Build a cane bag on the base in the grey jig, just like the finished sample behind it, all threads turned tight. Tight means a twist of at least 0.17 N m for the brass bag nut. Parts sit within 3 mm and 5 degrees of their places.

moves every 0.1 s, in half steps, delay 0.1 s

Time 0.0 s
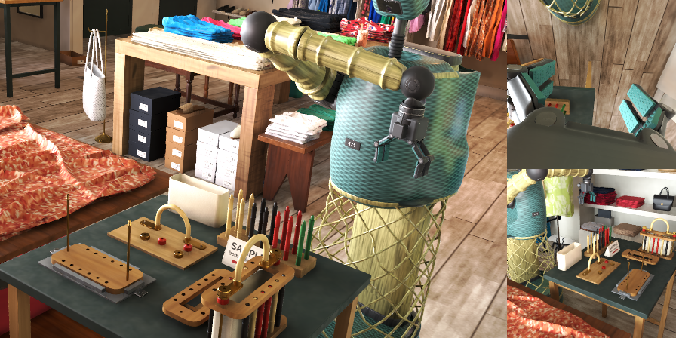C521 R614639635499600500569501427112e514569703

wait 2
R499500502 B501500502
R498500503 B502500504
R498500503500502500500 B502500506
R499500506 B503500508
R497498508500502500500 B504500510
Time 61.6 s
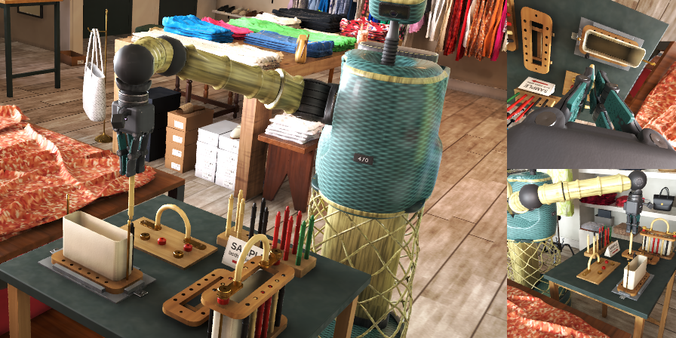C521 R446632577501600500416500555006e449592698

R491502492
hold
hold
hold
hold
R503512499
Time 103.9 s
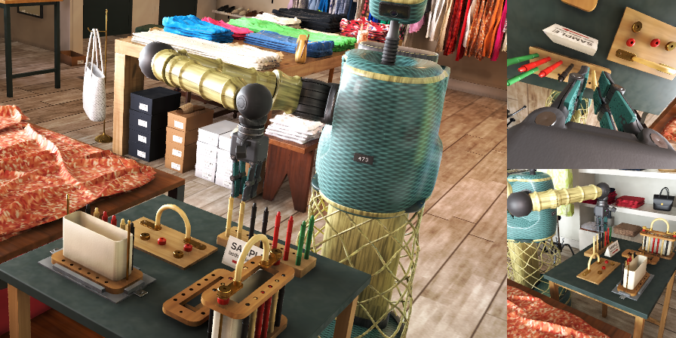C521 R514654613499600500416499555020e442599711

R532504506
R512502503
hold
hold
hold
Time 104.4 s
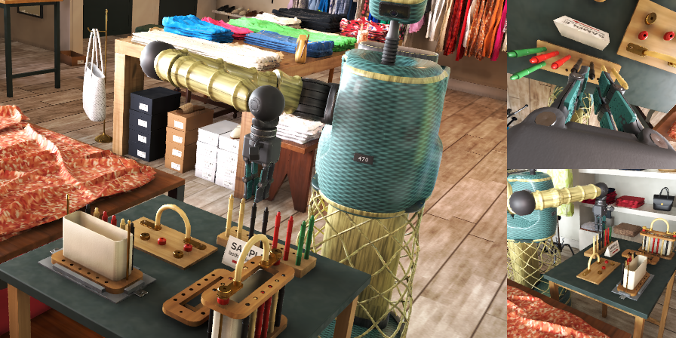C521 R520655614499600500416500555020e444598708

R501508498e498510499
R501518498e497514498
R500528500e496516500
R502530501
R502526501
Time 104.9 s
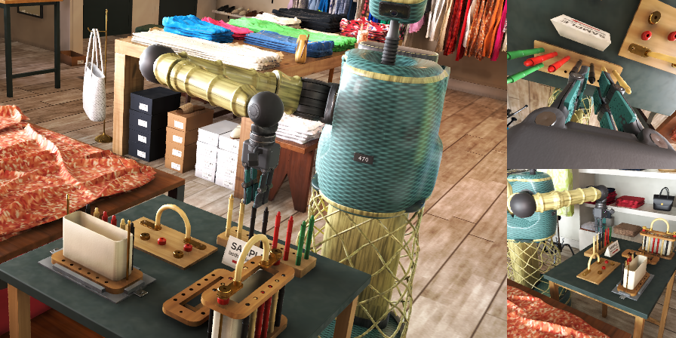C521 R520660614500600500416500555020e443600707

R501516498
hold
hold
R502500501500500500480
hold
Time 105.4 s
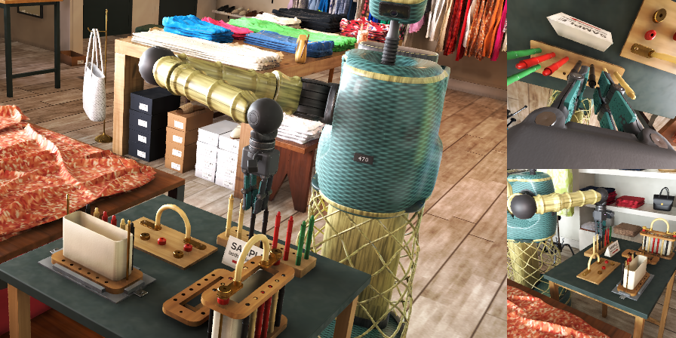C521 R520663614500600500416500555020e443602707

hold
R500498500
R500496500
R500482500
R500464500
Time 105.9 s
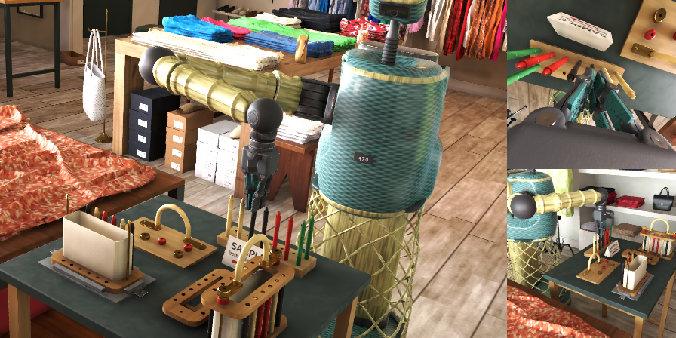C521 R520662614500600500416500555005e443602707

R497436498
R487416494e505470508
R457422485e500480514
R427444473e496492518
R410464467e493500519
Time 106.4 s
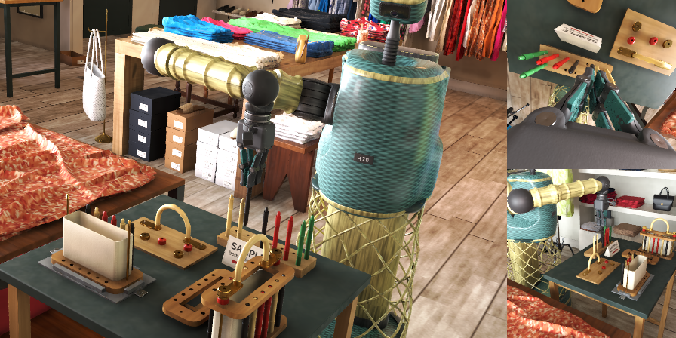C521 R513644612500600500416500555005e444596709

R404476466e495500516
R402480465e495506511
R402482465
R400484463
R401482466
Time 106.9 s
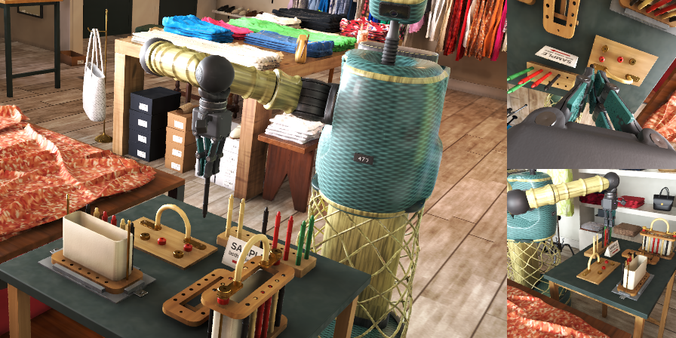C521 R486637602501600501416500555005e442597713

R402480465
R402480465
R402482465
R402482465e507498481
R402482465e510500473
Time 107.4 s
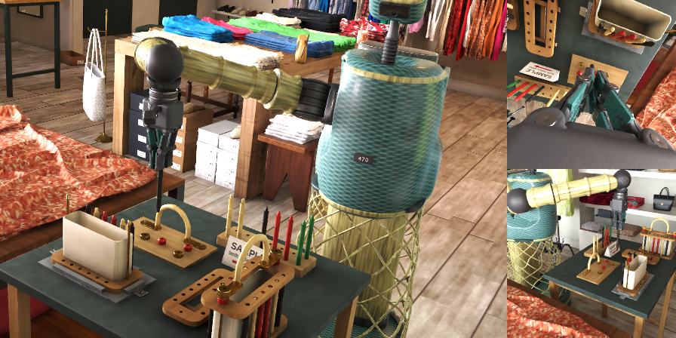C521 R459632592501600501416500555005e443595711

R402482465e512498465
R402482465
R403482463
R402482465
R402484465
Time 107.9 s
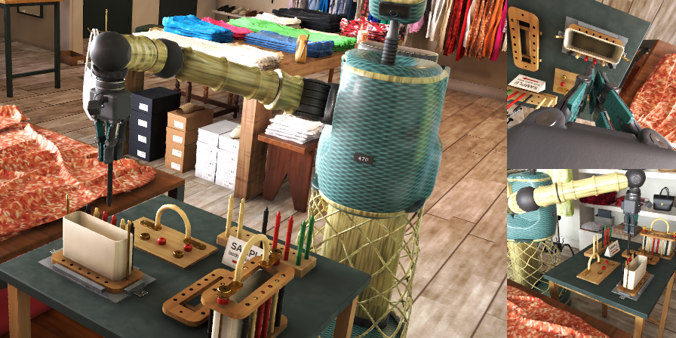C521 R431626583501600501416500555005e447594701

R406494465
R417510467
R446530478
R476540490
R492528497
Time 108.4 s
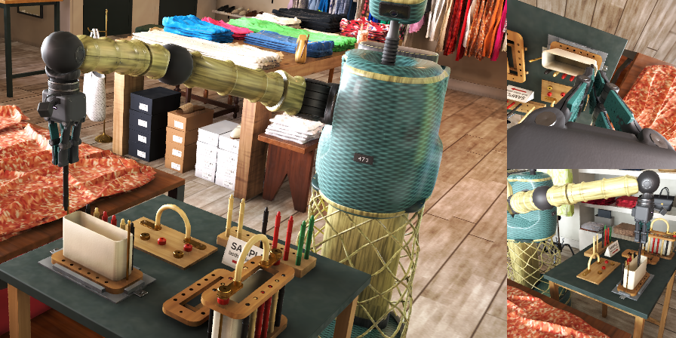C521 R410629575500600501416500555005e456595685

R500510500499500502500
hold
R503500499
hold
hold
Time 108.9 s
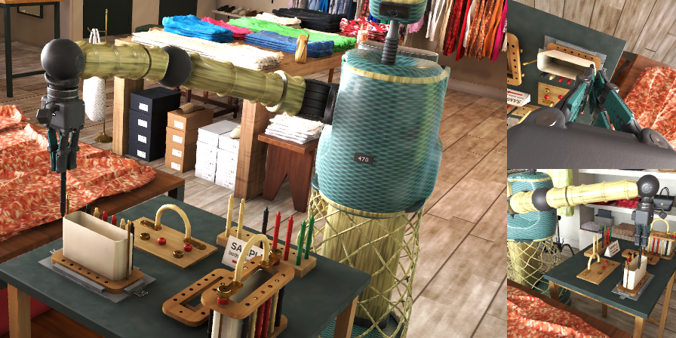C521 R410632575499600500416499555005e455596685

R502512501
R503528502
R502554501
R503576499
R503588499
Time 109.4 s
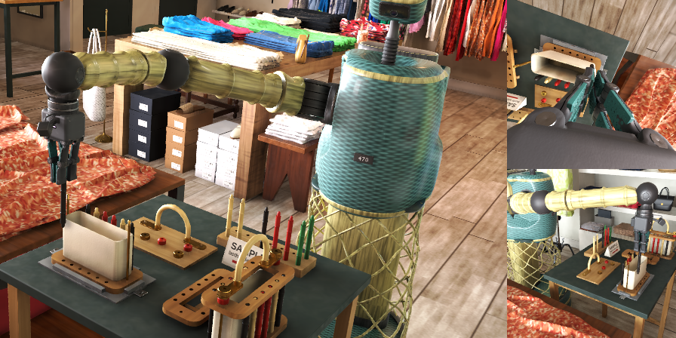C521 R410641575499600500416499555005e453599687

R503584499
R502564501
R502544501
R502528501
R503520499
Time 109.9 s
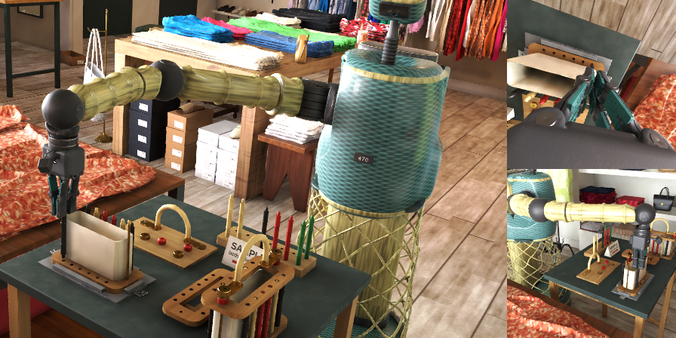C521 R410660575499600500416499555005e450608689

R503514499
R502512501e496516502
R502508501e497512501
hold
hold
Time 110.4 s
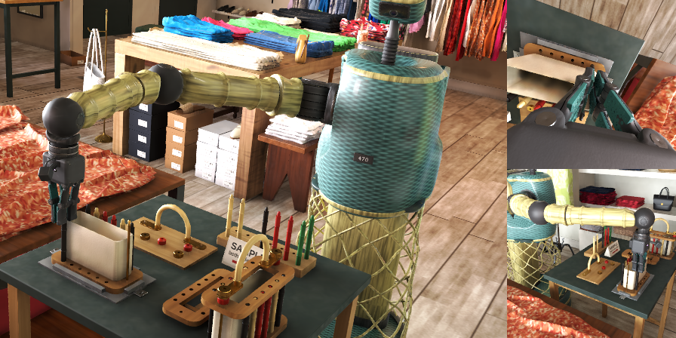C521 R410663575499600500416499555005e449611689

hold
R500498500500500500510
R500498500500500500509
hold
hold
R502488501
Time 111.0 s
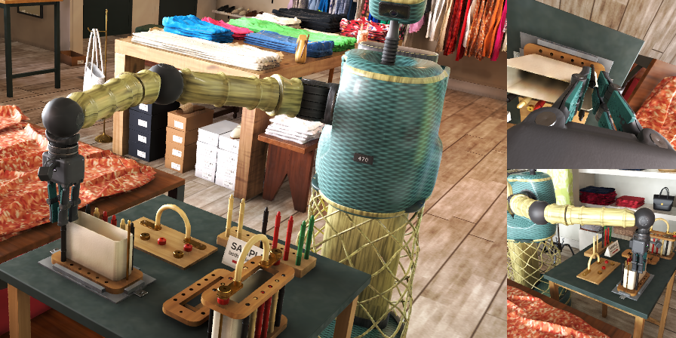C521 R410663575499600500416499555015e449610689

R502472501
R508448503500500500505
R521422508
R544426520
R573458538
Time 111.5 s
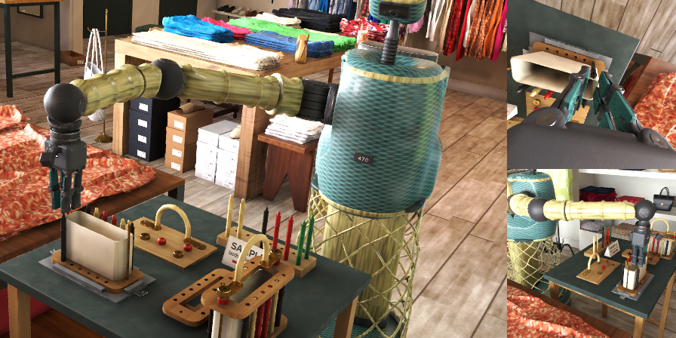C521 R412653576499600500416499555020e450606690

R592490548
R599504550
R601508549
R603510550501500498500e479510556
R600508551
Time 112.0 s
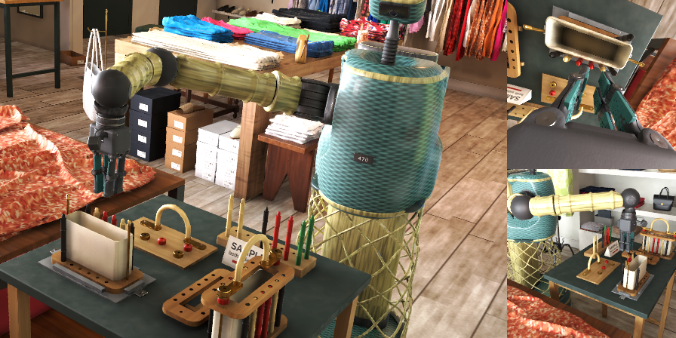C521 R435649588498600500416499555020e442603708

R600510551
R601508549
R603508550
R600510551
R600510551e493508522
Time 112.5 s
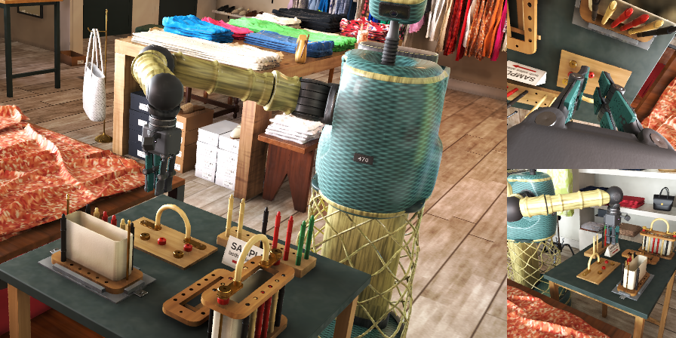C521 R463651602498600499416499555020e439603720

R601510549
R601510549
R600508548
R599506550
R587508542e499504497
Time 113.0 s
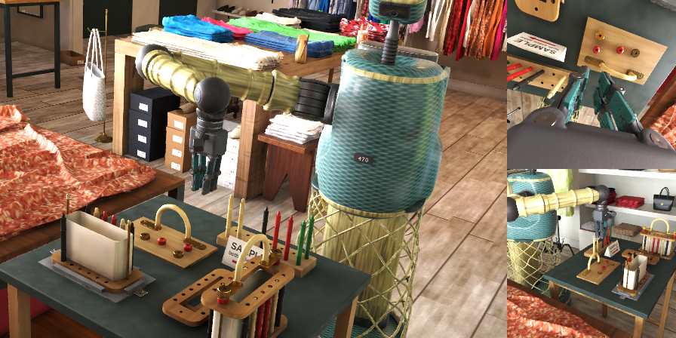C521 R490654616498600499416499555020e438603725

R569508534e500502496
R544506520e500500496
R522502509
hold
hold
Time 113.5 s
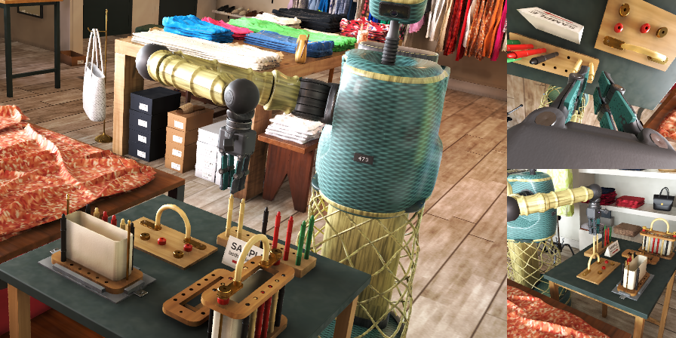C521 R505655624499600500416499555020e438603724

hold
hold
R503508499
R502518501
R502526501
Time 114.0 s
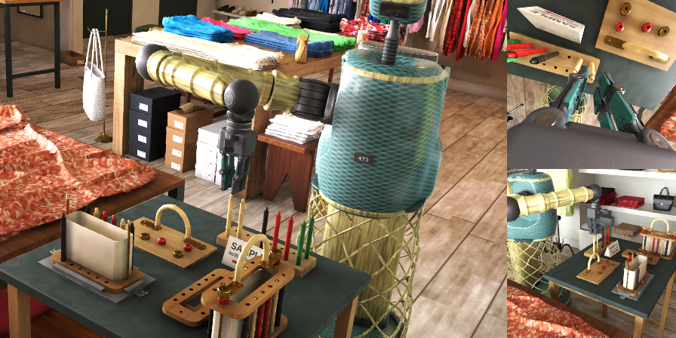C521 R505656624500600500416500555020e438603724

R500530500
R501526498
R503516499
R502506501
hold
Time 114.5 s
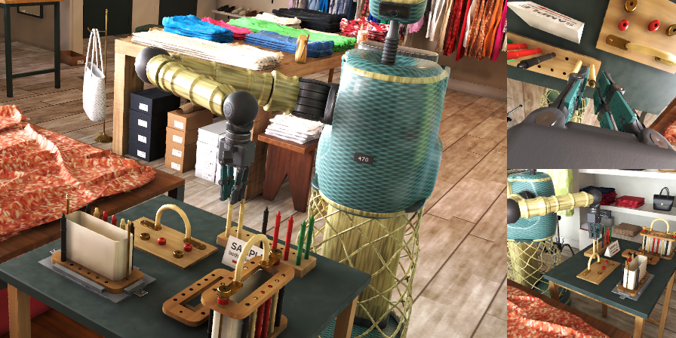C521 R505663624500600500416500555020e438606724

R500500500500500500480
hold
hold
hold
R502496501
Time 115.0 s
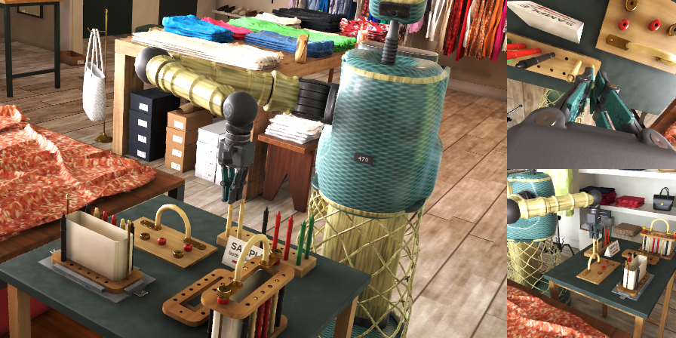C521 R505663624500600500416500555006e438606724

R502482501
R500464500
R498436496
R487416490e506474499
R463422477e504482498
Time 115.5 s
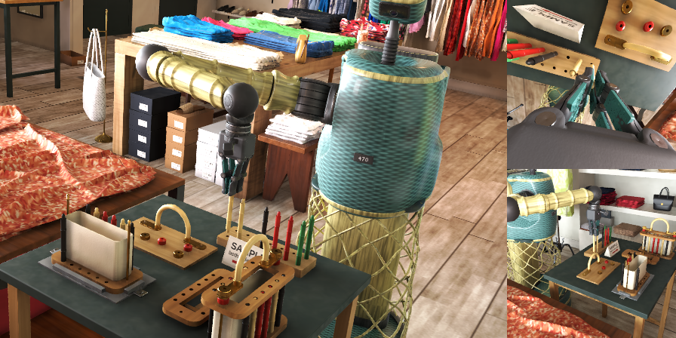C521 R505655624500600500416500555006e438602724

R436442462
R419462452
R412474448
R411478447
R411478447
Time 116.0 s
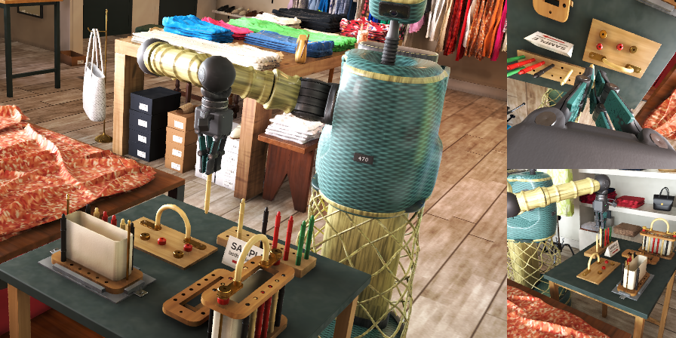C521 R487640613500600501416500555006e439599723

R411478447e506500475
R411478447
R410480448
R412480448
R412478448
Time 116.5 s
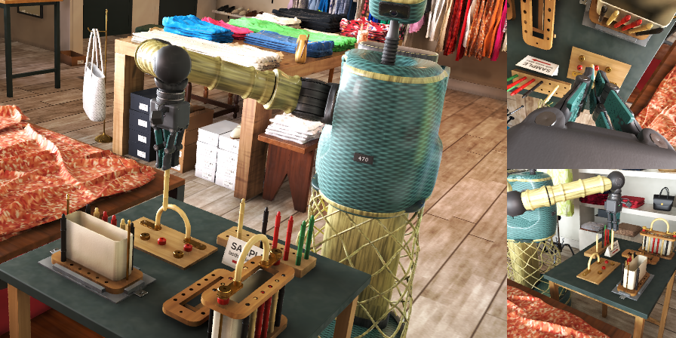C521 R462634599501600501416500555006e441597715

R411478447
R411480447
R411480447e524496442
R411480447
R411482447
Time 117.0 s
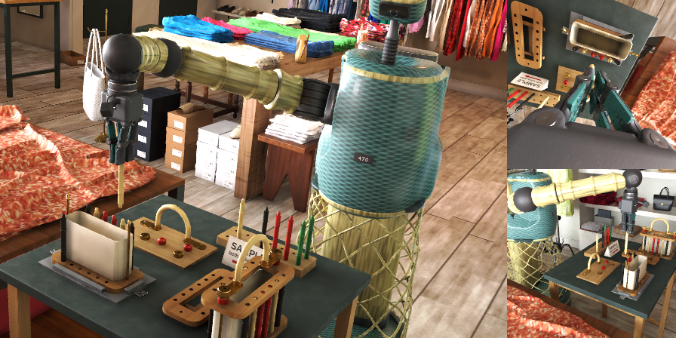C521 R437627584501600501416500555006e447595702

R417492448
R425510453
R451530469
R476540485
R492528497
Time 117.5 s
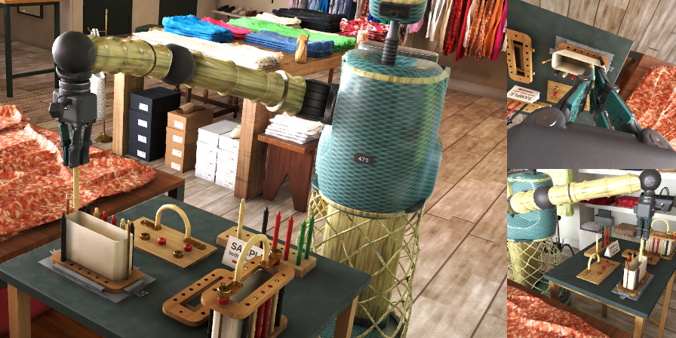C521 R417628572500600501416500555006e457595683

R500510500
hold
hold
hold
hold
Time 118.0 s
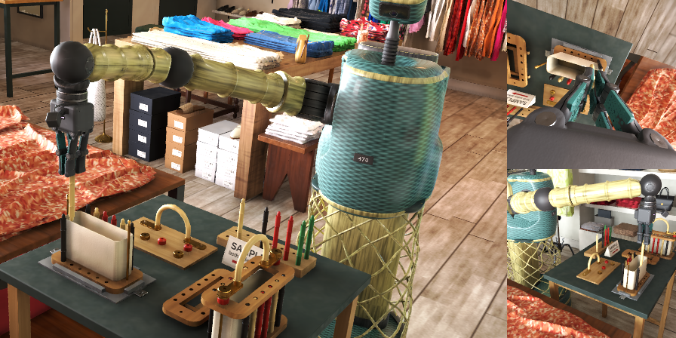C521 R416632571499600500416499555006e456596683

R502512501
R502530501
R502556501
R501578498
R500588500
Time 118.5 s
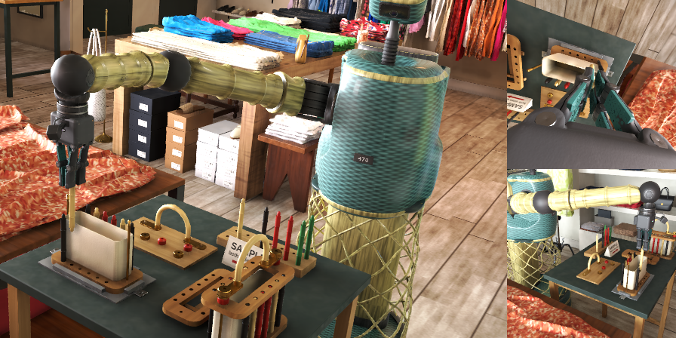C521 R416641571499600500416499555006e454599684

R502582501
R503564502
R502544501
R502530501
R501520498
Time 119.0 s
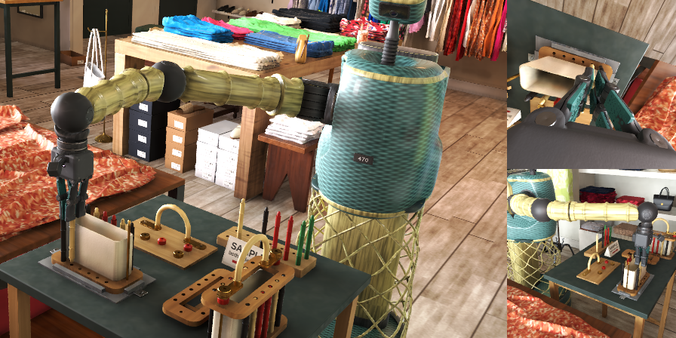C521 R416660571499600500416499555006e451608687

R501514498
R502512501
R502508501
hold
hold
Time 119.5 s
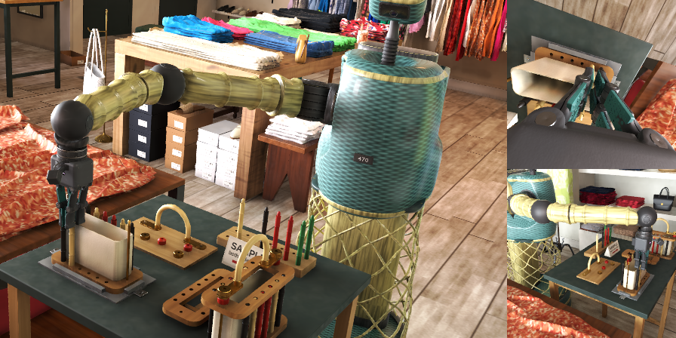C521 R416663571499600500416499555006e451610687

R503498499500500500510
R502498501500500500509
R502498501
hold
R503496499
R503482499
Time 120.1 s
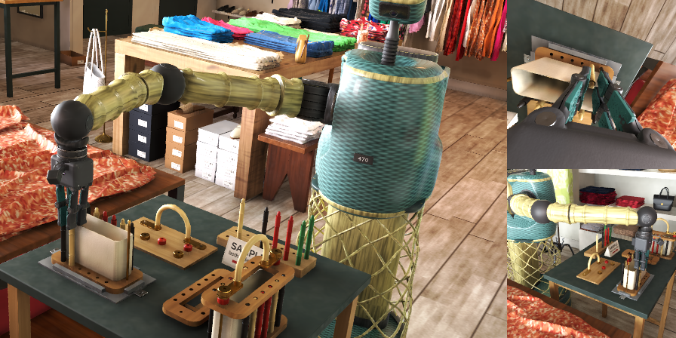C521 R416663571499600500416499555015e451610687

R502464501500500500505
R510436504e502480504
R525420506
R557438514
R587472524
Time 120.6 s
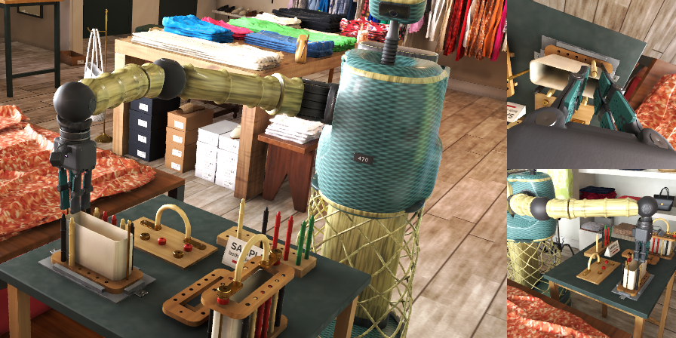C521 R418651572499600500416500555020e451605688

R599494527
R602504529
R605506528
R605506528
R602506529e490506520
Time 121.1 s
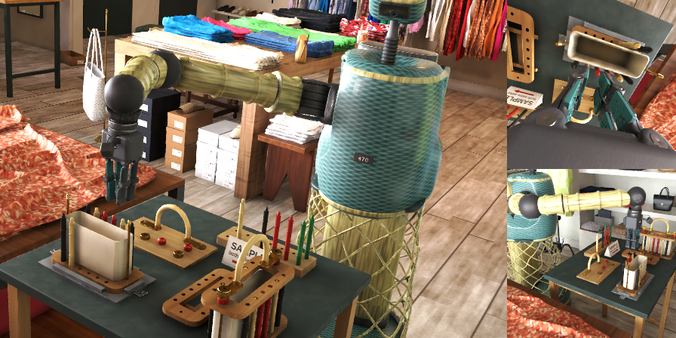C521 R444648579498600500416499555020e446602700

R603508527
R603510527
R605508528
R605508528
R603508527
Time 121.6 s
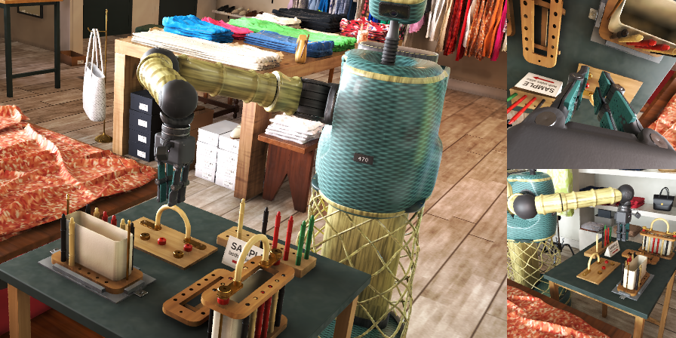C521 R472650587499600500416499555020e444602704

R603508527e503502492
R603508527e505500489
R605508528e508496484
R605506528e509498478
R603508527
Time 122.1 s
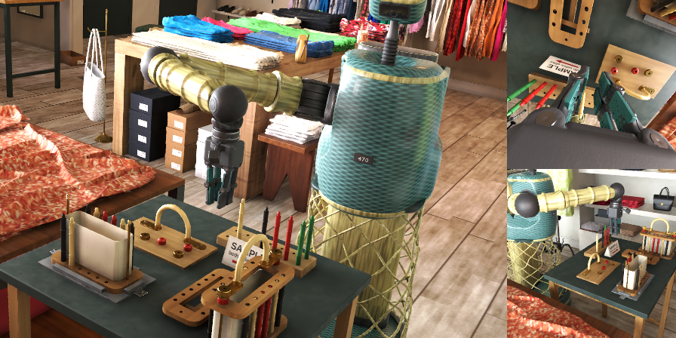C521 R500652595499600500416499555020e445600702

R603508527
R602508526
R596506524
R577506520
R554504515e511500479
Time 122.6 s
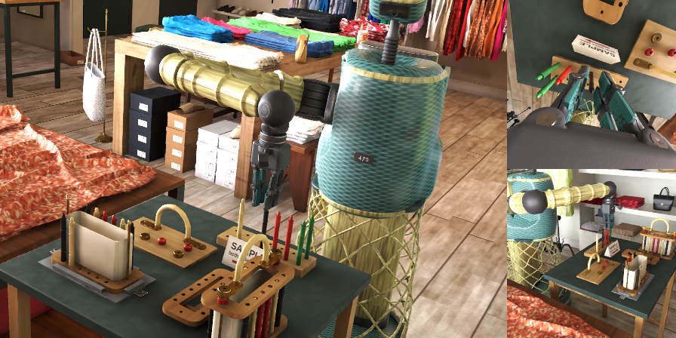C521 R528654602499600500416499555020e449597694

R528502508
R511502502
hold
R503500499
hold
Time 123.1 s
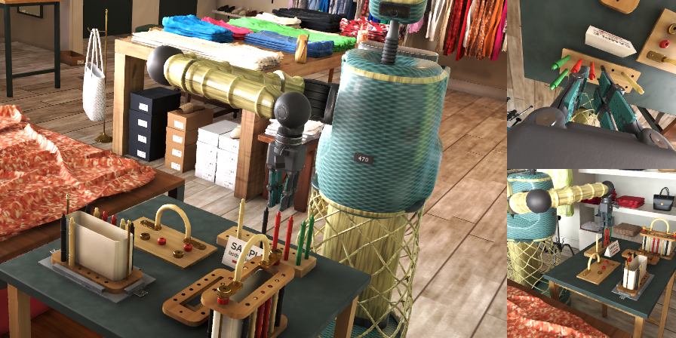C521 R535655604499600500416500555020e451597691

hold
R500508500
R500518500
R500528500
R502532501
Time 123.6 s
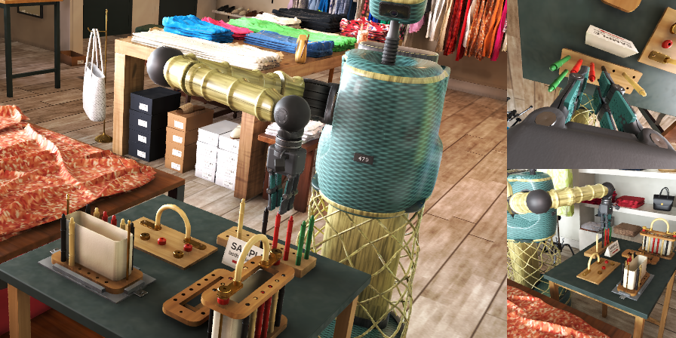C521 R535658604500600500416500555020e451598691

R502526501
R500516500
hold
R502502501
R502500501500500500480
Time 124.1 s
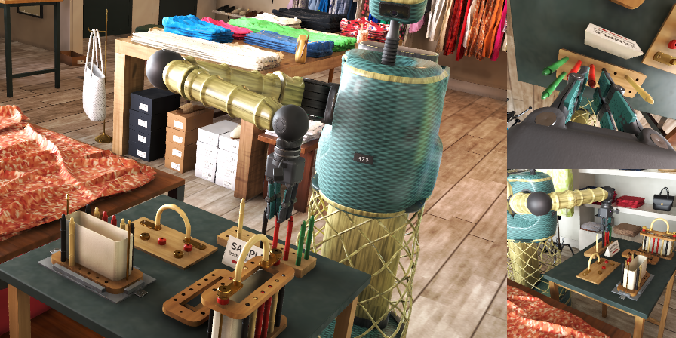C521 R535663604500600500416500555020e451600690

hold
hold
hold
R500496500
R500482500
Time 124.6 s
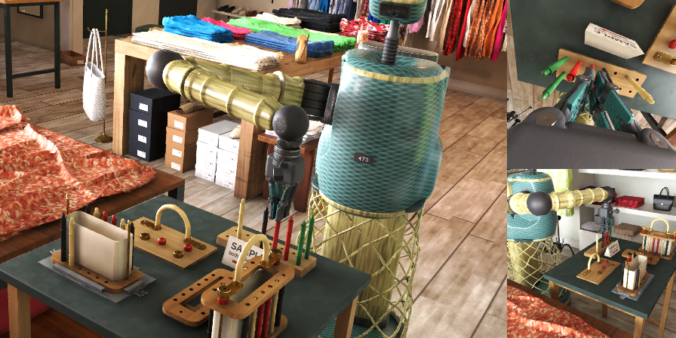C521 R535663604500600500416500555005e451600690

R500464500
R497434498e504476505
R484414495e503470511
R453422485e497476520
R423444476e490488527
